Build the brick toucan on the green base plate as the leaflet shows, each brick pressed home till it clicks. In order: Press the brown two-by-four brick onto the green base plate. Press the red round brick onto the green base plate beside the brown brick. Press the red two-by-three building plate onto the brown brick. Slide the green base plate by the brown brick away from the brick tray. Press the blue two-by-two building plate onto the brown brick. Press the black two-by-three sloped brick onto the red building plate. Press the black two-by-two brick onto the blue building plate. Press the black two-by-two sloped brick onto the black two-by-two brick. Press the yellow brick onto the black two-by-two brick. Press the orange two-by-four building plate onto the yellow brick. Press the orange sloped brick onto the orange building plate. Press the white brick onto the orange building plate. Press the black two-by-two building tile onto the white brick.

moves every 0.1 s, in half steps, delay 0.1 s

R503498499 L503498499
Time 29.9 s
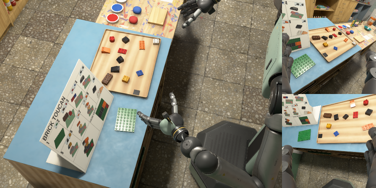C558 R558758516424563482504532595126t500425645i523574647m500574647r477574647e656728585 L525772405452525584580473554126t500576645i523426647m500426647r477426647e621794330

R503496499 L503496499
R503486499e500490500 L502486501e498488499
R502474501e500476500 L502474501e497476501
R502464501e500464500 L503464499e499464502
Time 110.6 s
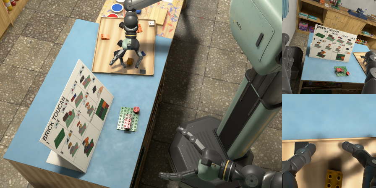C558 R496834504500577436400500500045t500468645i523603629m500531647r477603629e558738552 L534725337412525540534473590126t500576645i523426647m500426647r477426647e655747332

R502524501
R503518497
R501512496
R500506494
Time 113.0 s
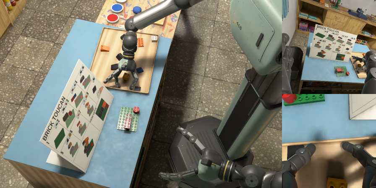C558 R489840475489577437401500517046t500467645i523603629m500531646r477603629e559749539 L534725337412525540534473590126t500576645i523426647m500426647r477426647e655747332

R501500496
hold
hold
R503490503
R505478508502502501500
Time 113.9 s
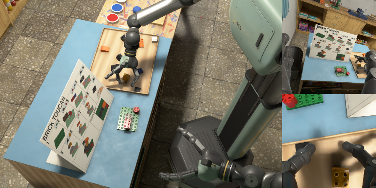C558 R491835477487580442403502525046t500467645i523603629m500531646r477603629e564749544 L534725337412525540534473590126t500576645i523426647m500426647r477426647e655747332

R515468523515524489500
R516470525515524489500
R520472527515524489500
R518472526513522488500
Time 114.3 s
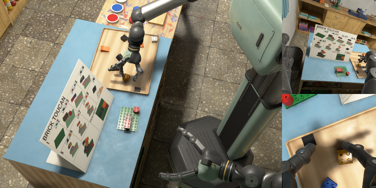C558 R494828483484588456411507545046t500467645i523603629m500531646r477603629e569747549 L534725337412525540534473590126t500576645i523426647m500426647r477426647e655747332

R511482515507514492500
R504492506
hold
hold
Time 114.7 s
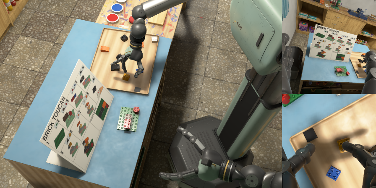C558 R496825486484591461416508553046t500467645i523603629m500531646r477603629e570745551 L534725337412525540534473590126t500576645i523426647m500426647r477426647e655747332

hold
Rt500494502m500506502
Rt500480504m500520504
Rt500466502m500533502
Rt500466499m500536498
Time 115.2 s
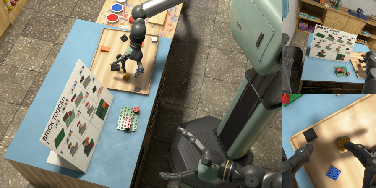C558 R496825486485591461415508553058t500462647i523603629m500538649r477603629e570745551 L534725337412525540534473590126t500576645i523426647m500426647r477426647e655747332

Rt500472496
Rt500483496m500513497
hold
hold
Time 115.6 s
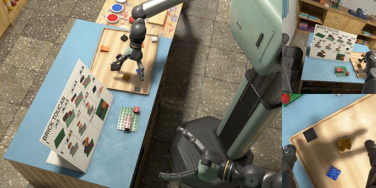C558 R496825486485591461415508553126t500428646i523603629m500572647r477603629e570745551 L534725337412525540534473590126t500576645i523426647m500426647r477426647e655747332

R506500507502504501500t500500499m500499500
R510502513501510503500t500505500m500495500
R514506518501518503500t500508500m500492500
R517506524504524501500t500510500m500490500
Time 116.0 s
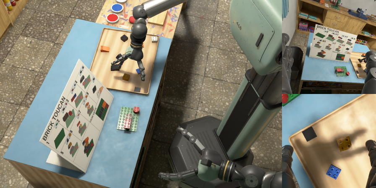C558 R497825487483591462417507556126t500426645i523603629m500572647r477603629e572745552 L534725337412525540534473590126t500576645i523426647m500426647r477426647e655747332

R520506527509528499500t500511499m500490499
R522508528513528494500t500509499m500490499
R519508529514528491500t500507500m500490500
R518508526515526489500t500506500m500490500e491500495
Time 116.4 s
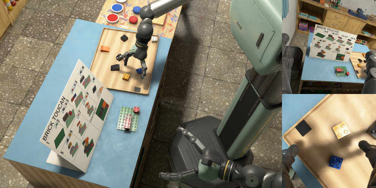C558 R501827493477593472430505571102t500438645i523603629m500559647r477603629e579746554 L534725337412525540534473590126t500576645i523426647m500426647r477426647e655747332

R517508524517524485500t500506500m500489500
R515508523518522481500t500507500m500488497
R514508520517520479500t500508500m500488492
R512506520517518479500t500508500m500489488
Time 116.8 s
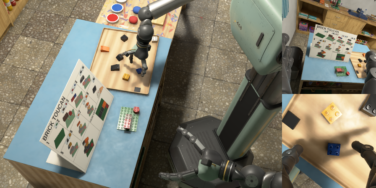C558 R504829498484598487445502583083t500445645i523603629m500546646r477603629e576747551 L534725337412525540534473590126t500576645i523426647m500426647r477426647e655747332

R509506516516516480500t500509498m500490487
R508510514511512483500t500509495m500497493e474524451
R508512512506506490500t500509492m500496496e491524462
R512514509505502493500t500509489m500497498
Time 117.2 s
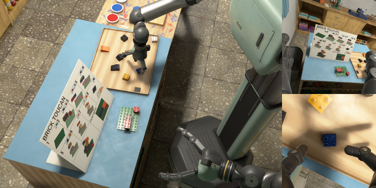C558 R506831502497600498455500589060t500454644i523603629m500532632r477603629e569750544 L534725337412525540534473590126t500576645i523426647m500426647r477426647e655747332

Rt500509487
R503502503t500508493m500501500
Rt500504501i500498502m500492497r500497502
Rt500496503i500500499m500499500r500500501
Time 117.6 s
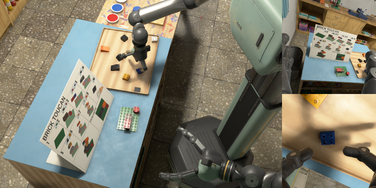C558 R507833503500600500456500590046t500466631i523603629m500530631r477603629e568752542 L534725337412525540534473590126t500576645i523426647m500426647r477426647e655747332

Rt500499498
Rt500502496m500503501r500502499
Rt500506498i500501499m500492497r500498502
Rt500500499i500503497m500501500r500501500
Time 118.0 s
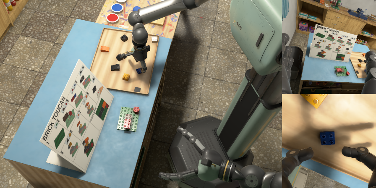C558 R507833503500600501456500590044t500466630i523599632m500528631r477602629e568752542 L534725337412525540534473590126t500576645i523426647m500426647r477426647e655747332

Rt500499500m500499500
Rt500500499m500505501r500501499
Rm500503501
Rr500501499
hold
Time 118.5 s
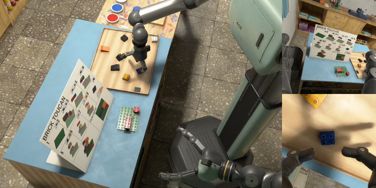C558 R507833503500600501456500590042t500468629i523598633m500529630r477601631e568752542 L534725337412525540534473590126t500576645i523426647m500426647r477426647e655747332

hold
R502510501
R502522501
R504534500
R504538500
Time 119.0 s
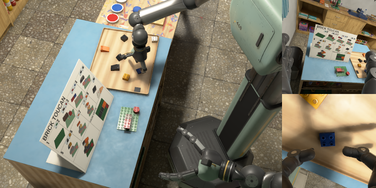C558 R507836503500600501456500590042t500469629i523598633m500529631r477601631e569752541 L534725337412525540534473590126t500576645i523426647m500426647r477426647e655747332

R504536500
R504530501
R502522501
R502514501
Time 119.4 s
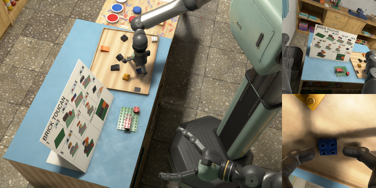C558 R508843503500600501456500590042t500469629i523598633m500529631r477601631e570753540 L534725337412525540534473590126t500576645i523426647m500426647r477426647e655747332

hold
R502500501i500502498
Ri500503498
Ri500504497
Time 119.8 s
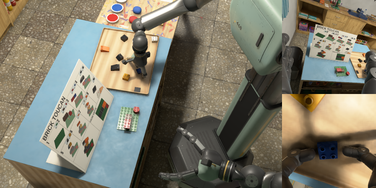C558 R508845503500600501456499590042t500469629i523598633m500529631r477601631e570753540 L534725337412525540534473590126t500576645i523426647m500426647r477426647e655747332

Rt500503500i500505495m500498500
Rt500506500i500503497m500495500
Ri500502498
Rm500495500
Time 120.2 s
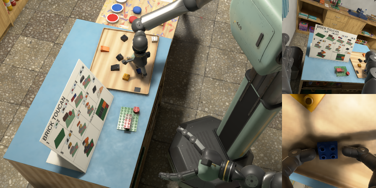C558 R508845503500600501456499590039t500471629i523600631m500527631r477601631e570753540 L534725337412525540534473590126t500576645i523426647m500426647r477426647e655747332

Rt500503500m500495500
Rm500495500
Rt500503500m500495500
Rt500503500m500495500
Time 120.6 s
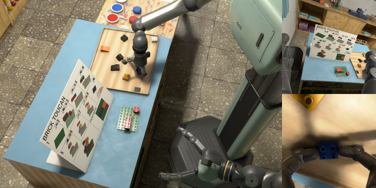C558 R508845503500600501456500590030t500475629i523600631m500522631r477601631e570753540 L534725337412525540534473590126t500576645i523426647m500426647r477426647e655747332

Rt500500499i500502498m500498499r500501499
Rt500501498i500499500m500495497r500499501
Ri500496503r500495504
R502498501t500504499i500495504m500494498r500494505
R502496501i500496503m500496499r500494505
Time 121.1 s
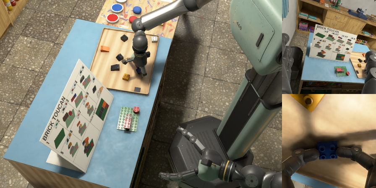C558 R508845503500600501456499590025t500475628i523596635m500519629r477598633e570753540 L534725337412525540534473590126t500576645i523426647m500426647r477426647e655747332

R502496501498500499500i500497503m500496499r500494504
R502494501t500504499m500495499r500496503
R503492499i500498501m500495498
R502488501i500498502r500495503
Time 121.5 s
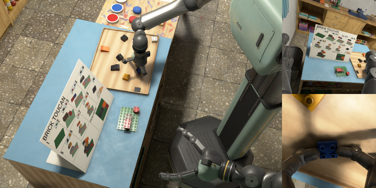C558 R508844503500600500456500590025t500476629i523593637m500519631r477593637e570753540 L534725337412525540534473590126t500576645i523426647m500426647r477426647e655747332

R500480500i500496502r500497502
R500472500i500495503m500494498
R502462501r500497502
R501458503i500496502r500498501
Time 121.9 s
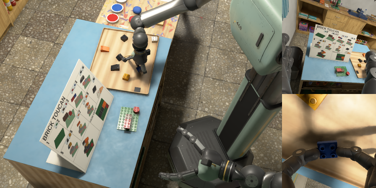C558 R508839503500600500456500590025t500476629i523588640m500519631r477590639e570753541 L534725337412525540534473590126t500576645i523426647m500426647r477426647e655747332

R501474503
Ri500496502r500499500
R502498501r500498501
Ri500498501r500497502
R501498498
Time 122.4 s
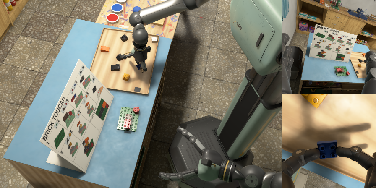C558 R508835503500600500456500590025t500476629i523584642m500519631r477586641e569752541 L534725337412525540534473590126t500576645i523426647m500426647r477426647e655747332

R498498489498496506500t500503499i500501500m500495498r500498501
R496496477496490511500i500502499m500496498r500501499
R495494464492484516500t500502499i500503498r500503498
R491492451488480521500i500504498
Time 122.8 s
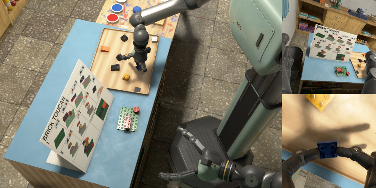C558 R507835501496600498453500588025t500476629i523584642m500519631r477584642e571752542 L534725337412525540534473590126t500576645i523426647m500426647r477426647e655747332

R489490444486478520500i500504497r500504498
R486490437486474520500i500504498m500497498r500503498
R482490431486472518500i500503498r500503498
R484490425488470515500i500503498r500502498
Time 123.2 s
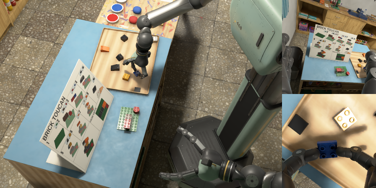C558 R504833489483598487439500579025t500476629i523588640m500519631r477589640e576753543 L534725337412525540534473590126t500576645i523426647m500426647r477426647e655747332

R484490419489468511500
R486492415493466508500m500497499r500502499
R486494413497466503500i500501499
R486496409500466500500
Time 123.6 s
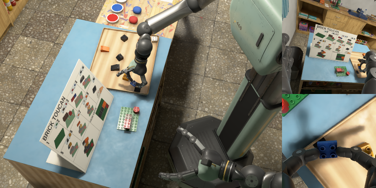C558 R500831471480595476422499563025t500476629i523591638m500519631r477591638e572755538 L534725337412525540534473590126t500576645i523426647m500426647r477426647e655747332

R487496411508466497500i500501499
R489496418513468494500
R488494420516470493500
R491494428520472493500
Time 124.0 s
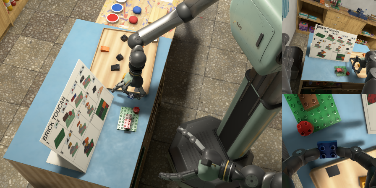C558 R497831451488596476409499541025t500476629i523592637m500519631r477592638e559757523 L534725337412525540534473590126t500576645i523426647m500426647r477426647e655747332

R492494431522474493500
R493498435524476494500
R493502446523480496500
R495506462519486496500
